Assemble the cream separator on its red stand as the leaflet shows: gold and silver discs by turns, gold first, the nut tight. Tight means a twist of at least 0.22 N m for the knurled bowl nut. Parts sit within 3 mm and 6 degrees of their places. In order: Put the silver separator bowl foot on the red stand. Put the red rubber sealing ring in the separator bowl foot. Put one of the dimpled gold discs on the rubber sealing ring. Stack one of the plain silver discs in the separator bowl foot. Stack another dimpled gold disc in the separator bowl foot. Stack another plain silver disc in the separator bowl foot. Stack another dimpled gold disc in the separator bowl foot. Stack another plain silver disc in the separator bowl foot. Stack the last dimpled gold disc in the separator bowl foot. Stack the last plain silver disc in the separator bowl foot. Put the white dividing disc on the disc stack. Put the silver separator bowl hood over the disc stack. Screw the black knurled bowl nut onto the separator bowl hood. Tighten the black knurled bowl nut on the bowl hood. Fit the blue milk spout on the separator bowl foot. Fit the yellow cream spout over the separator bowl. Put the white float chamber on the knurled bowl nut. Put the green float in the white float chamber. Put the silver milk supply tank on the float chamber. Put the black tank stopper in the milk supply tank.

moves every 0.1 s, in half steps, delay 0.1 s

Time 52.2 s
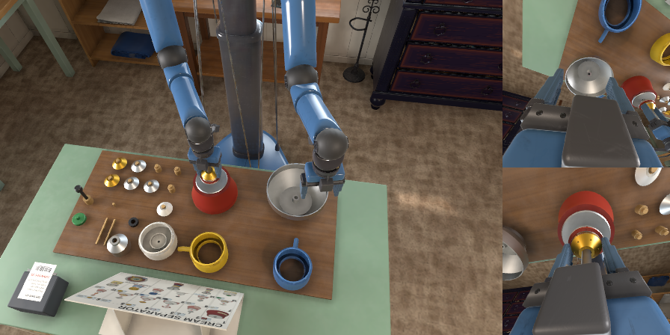C557 R450762413500600501402500518064e423701488 L535731375500600500400500493083e525694452

R500490500
R501470502
R500448500
R498424501
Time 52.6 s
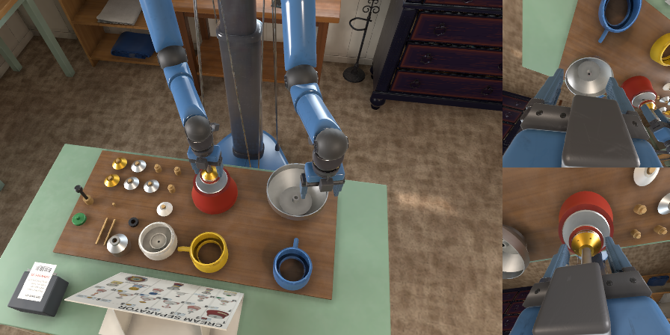C557 R450759413500600500402500518070e423701488 L535732375500600500400500493083e525694452

R488412497
R464416492
R439436490
R418466497
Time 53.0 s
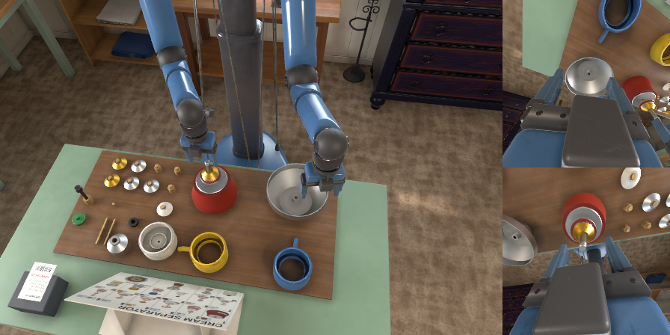C557 R446741412501600500402500518070e422701487 L535731375500600500400500493083e525694452

R406494504
R405520513
R411538517
R417552521
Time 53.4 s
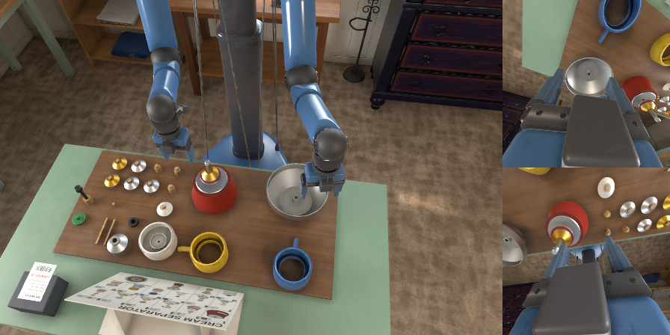C557 R427739413501600500402501518070e417702489 L535732375500600500400500493083e525694452

R424562520
R432570519
R437574517
R441578515
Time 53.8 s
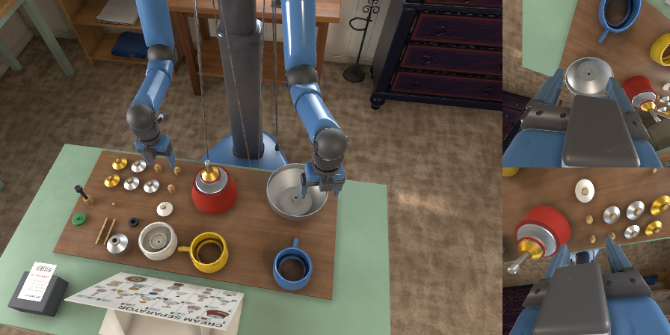C557 R410752417501600501402501517070e413703496 L535731375500600500400500493083e525694452

R445582515
R450584511
R454584509
R460580509
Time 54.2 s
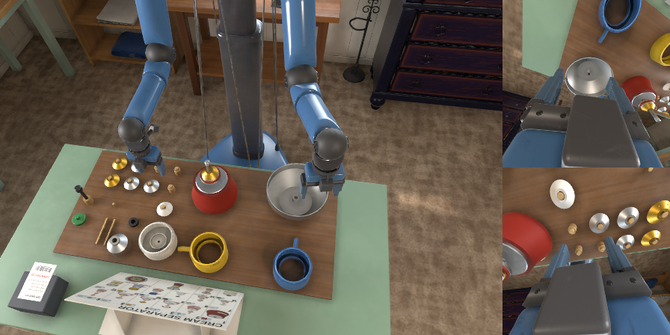C557 R397770420501600501402501518070e411704498 L535731375500600500400500493083e525694452

R468568507
R480546504
R490524502
R496508500
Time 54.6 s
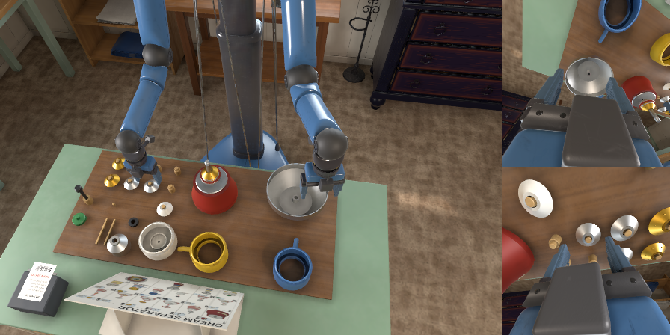C557 R390785422501600501402501518070e409703496 L535731375500600500400500493083e525694452

hold
hold
R500512500
R497528499
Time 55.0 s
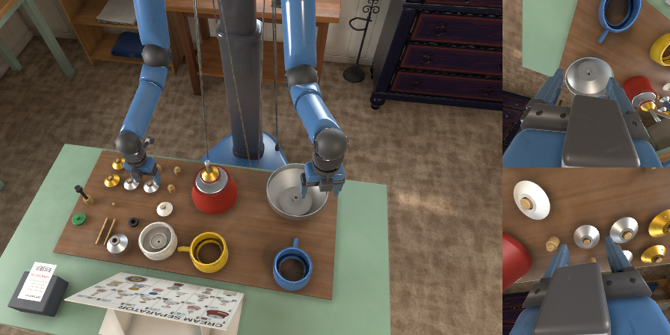C557 R390787422500600500402500518070e409703495 L535731375500600500400500493083e525694452

R497536499
R500536500
R500526500
R501516502
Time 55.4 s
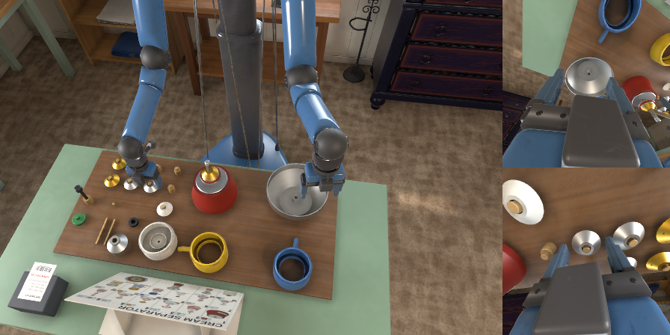C557 R389794421500600501402500518070e408702492 L535731375500600500400500493083e525694452

hold
hold
R500500500
hold
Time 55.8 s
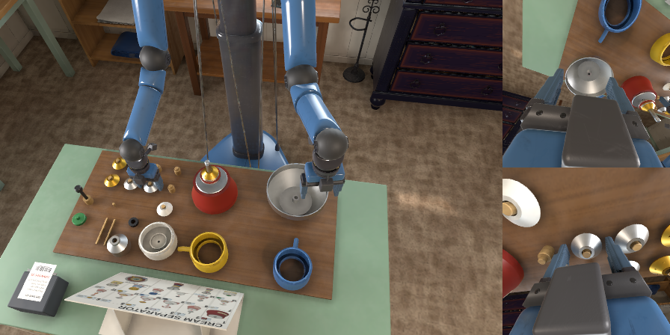C557 R390796422500600501402500518070e408702491 L535731375500600500400500493083e525694452

R500500500500500500460
R500498500500500500460
R500498500500500500460
hold
R500500500500500500460
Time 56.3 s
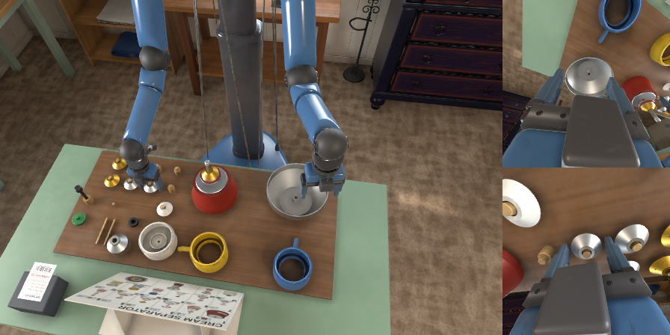C557 R389796422500600501402500518058e407702491 L535731375500600500400500493083e525694452

R500500500500500500490
R500496500500500500490
R500478500500500500490
R500456500
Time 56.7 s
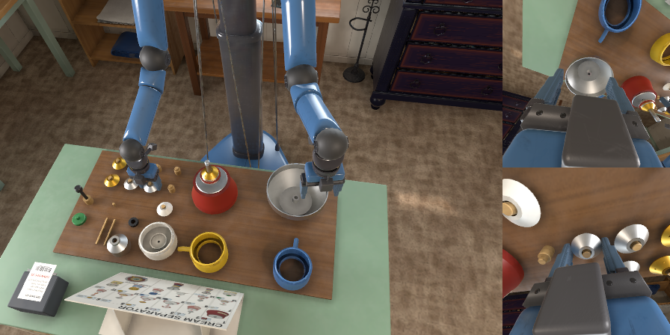C557 R389796422500600501402500518057e408702491 L535731375500600500400500493083e525694452

R504432500
R511414500
R528410499
R544414496
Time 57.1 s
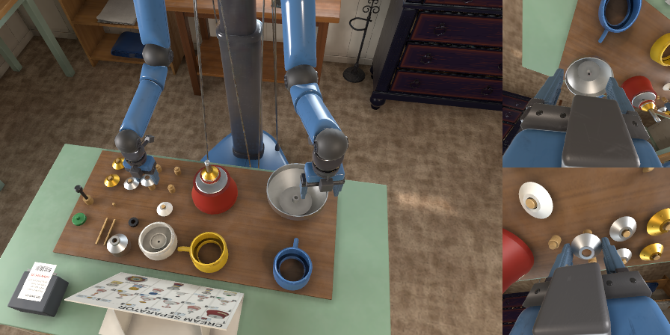C557 R390781421500600500402500518057e409703497 L535732375500600500400500493083e525694452

R553418492
R560420491
R564422492
R567426493
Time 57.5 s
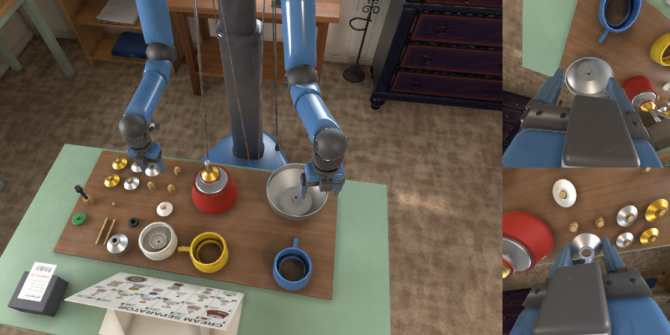C557 R403760420500600500402500518057e412704499 L535732375500600500400500493083e525694452

R570430491
R575434491
R580442489
R587452488
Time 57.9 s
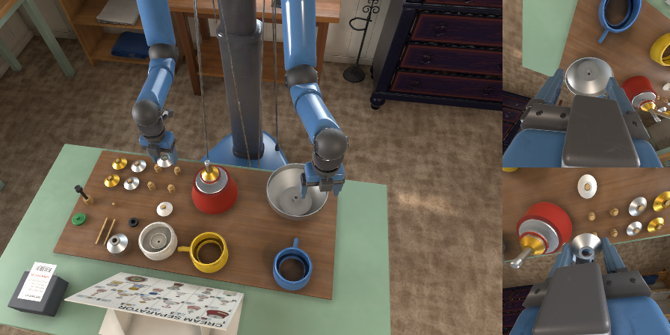C557 R417747418500600500402500518057e414704497 L535731375500600500400500493083e525694452

R593470488
R595488487
R589504485
R579514487
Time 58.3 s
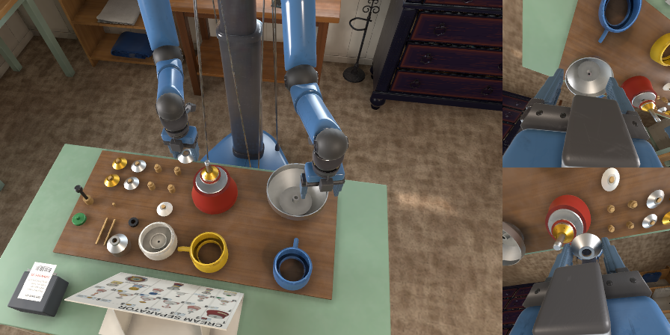C557 R437740416500600501402500518057e419702491 L535731375500600500400500493083e525694452

R555514491
R531510495
R514506496
hold
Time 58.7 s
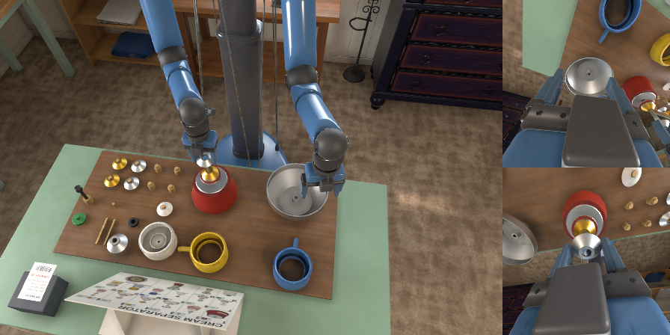C557 R450743414500600501402500518057e423701487 L535732375500600500400500493083e525694452

hold
hold
R500514500
R500530500
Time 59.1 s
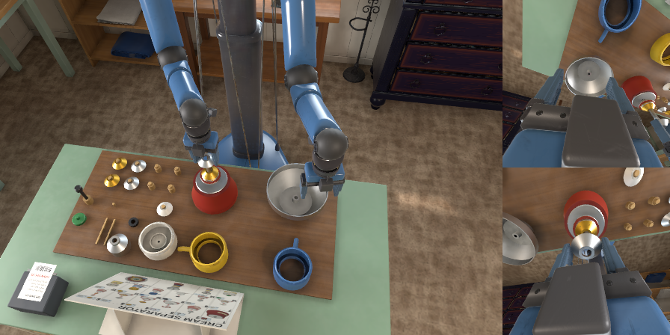C557 R450743413500600501402500518057e423700487 L535731375500600500400500493083e525694452

R498540501
R498546501
R498552501
R500552500
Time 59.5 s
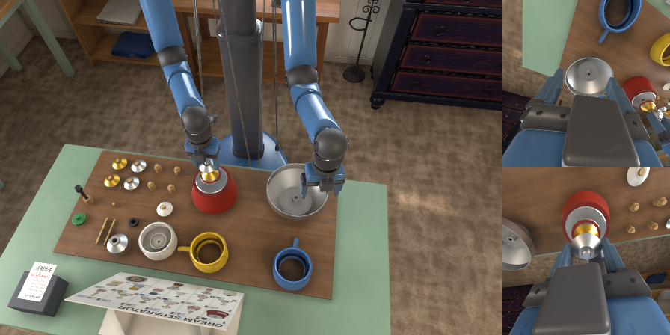C557 R450752413500600501402500518057e423701488 L535731375500600500400500493083e525694452

R500538500
R500520500
R500508500
hold
